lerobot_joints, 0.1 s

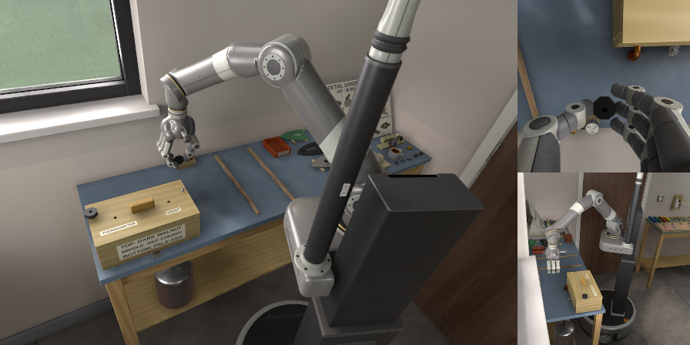R joints -53 42 -3 81 -14 66 -78, 460 501 130, -2 3 -100, -31 95 3, 29, tips 0 -26 175, 30 19 177, 0 26 178, -30 22 177. Torso joints 820. Base. Camera -500 416 866, 75 -17 -63, -13 -99 11
{"j1.pos": -52.6, "j2.pos": 41.7, "j3.pos": -3.0, "j4.pos": 81.4, "j5.pos": -13.6, "j6.pos": 66.1, "j7.pos": -78.2, "grip.pos": 19, "thumb_x.pos": 0.0, "thumb_y.pos": -26.4, "thumb_z.pos": 175.2, "index_x.pos": 30.3, "index_y.pos": 19.1, "index_z.pos": 176.8, "middle_x.pos": 0.0, "middle_y.pos": 25.8, "middle_z.pos": 178.4, "ring_x.pos": -30.3, "ring_y.pos": 22.3, "ring_z.pos": 177.0, "t1.pos": 819.7, "forward.pos": 0.0, "left.pos": 0.0, "turn_left.pos": 0.0}

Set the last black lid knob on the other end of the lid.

{"j1.pos": -52.2, "j2.pos": 38.6, "j3.pos": -0.1, "j4.pos": 86.1, "j5.pos": -14.6, "j6.pos": 64.4, "j7.pos": -84.6, "grip.pos": 9, "thumb_x.pos": 0.0, "thumb_y.pos": -20.8, "thumb_z.pos": 173.5, "index_x.pos": 30.3, "index_y.pos": 19.5, "index_z.pos": 176.7, "middle_x.pos": 0.0, "middle_y.pos": 18.5, "middle_z.pos": 176.4, "ring_x.pos": -30.3, "ring_y.pos": 22.8, "ring_z.pos": 176.9, "t1.pos": 819.7, "forward.pos": 0.0, "left.pos": 0.0, "turn_left.pos": 0.0}
